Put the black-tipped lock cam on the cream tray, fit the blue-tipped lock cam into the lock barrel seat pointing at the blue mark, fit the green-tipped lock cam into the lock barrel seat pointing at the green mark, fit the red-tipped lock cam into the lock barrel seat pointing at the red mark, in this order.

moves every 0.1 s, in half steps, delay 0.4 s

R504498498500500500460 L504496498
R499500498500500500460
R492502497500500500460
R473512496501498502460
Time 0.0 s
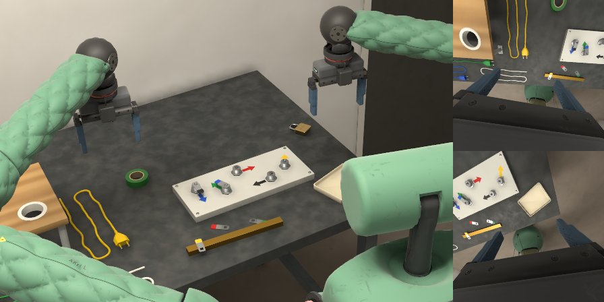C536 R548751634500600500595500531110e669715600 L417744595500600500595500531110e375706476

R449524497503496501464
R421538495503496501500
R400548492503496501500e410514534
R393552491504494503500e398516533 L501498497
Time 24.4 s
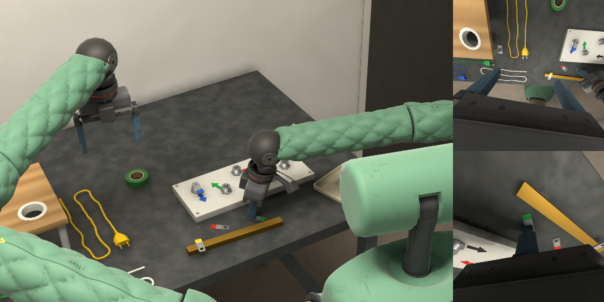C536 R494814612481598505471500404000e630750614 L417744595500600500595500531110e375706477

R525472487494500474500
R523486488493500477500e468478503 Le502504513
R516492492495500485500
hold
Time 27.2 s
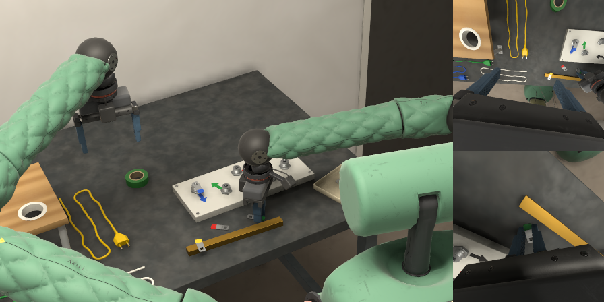C536 R499815610500600500470500405015e624746615 L417744595500600500595500531110e374706477

R496432506503524501500
R489454514503548501500
R482478522503572501500
R479492529506588499500
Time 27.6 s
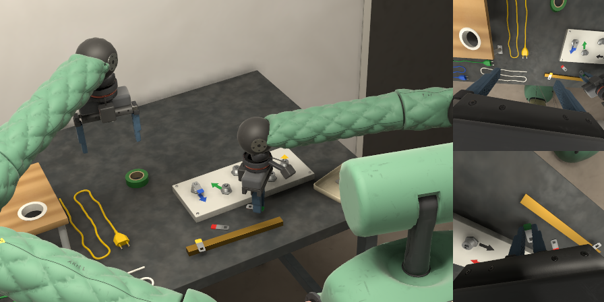C536 R498805610500600500468500405015e625742614 L417744595500600500595500531110e374706477

R477496530508598498500e458494501
R477496530508602498500e455490500
R479496529508602498500e451496500
R479496529507604496500e444498499
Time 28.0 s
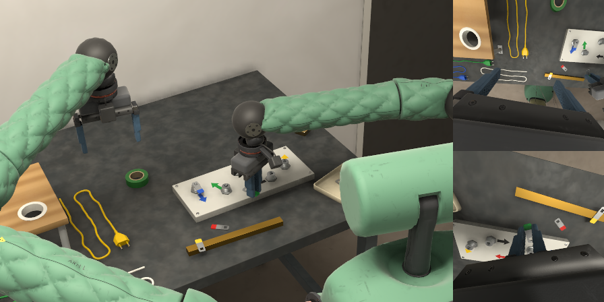C536 R495797614500600502432502427015e622736614 L417744595500600500595500531110e375706476

R479498529506602495500e441502498
R477496530504604494500e438506498
R478496527504602494500e440506497
R480498526504602494500e446506496
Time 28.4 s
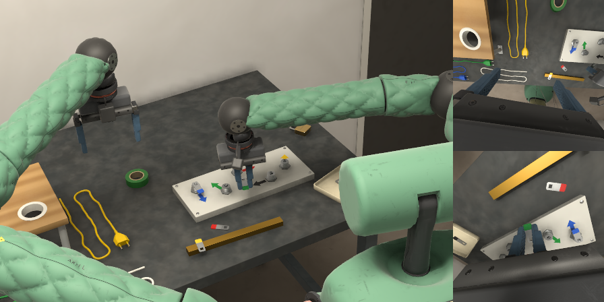C536 R490797620506600506400506494015e614734614 L417744595500600500595500531110e375705476

R479498524501604493500e448510495
R477496525499604494500e448516495
R474496524497606495500e453518495
R474496524496604496500e455520496
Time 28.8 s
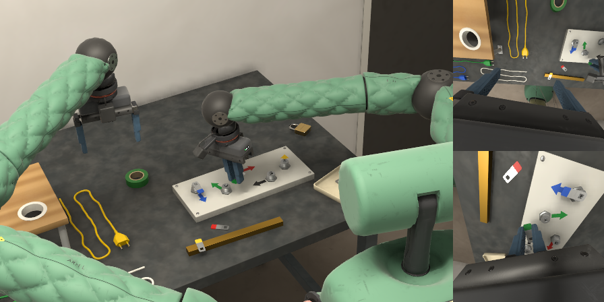C536 R484797627514599501425510565015e604733614 L417744595500600500595500531110e375705477

R472498525496604496500e462520495
R474502524496596497500e467522497
R477508521495586498500e474526497
R483518515496566500500e481532498
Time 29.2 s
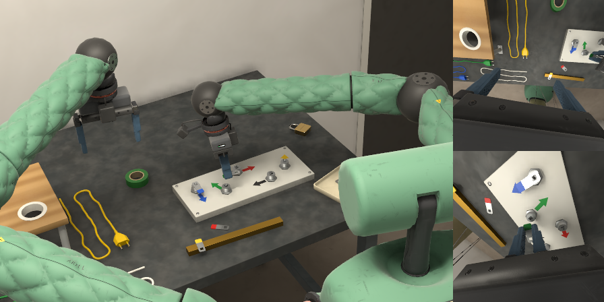C536 R479797632514598488493513599015e596734613 L417744595500600500595500531110e375705477

R489528510498542501500e479534499
R496524504500522500500e483524497
R500512500
R502502499
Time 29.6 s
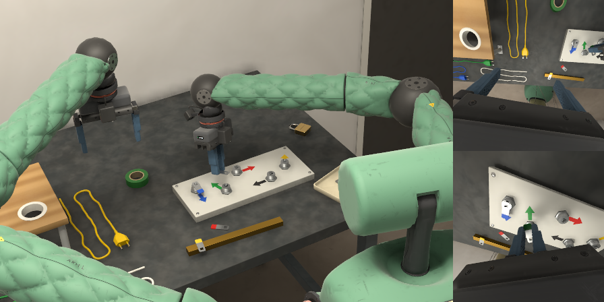C536 R473799638505597477557517580015e592736613 L417744595500600500595500531110e375705476

hold
hold
R504498498
hold
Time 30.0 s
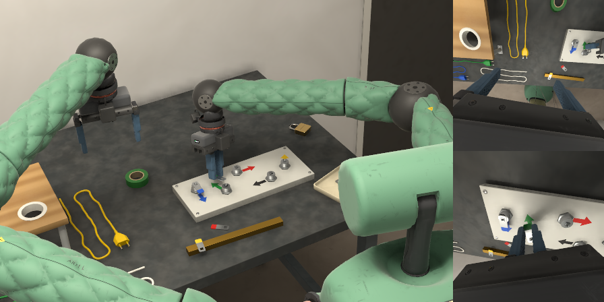C536 R472804639501597476568517571015e592739613 L417744595500600500595500531110e375706476

R504498498498502501500
hold
R504496498500500500500
R504496498
hold
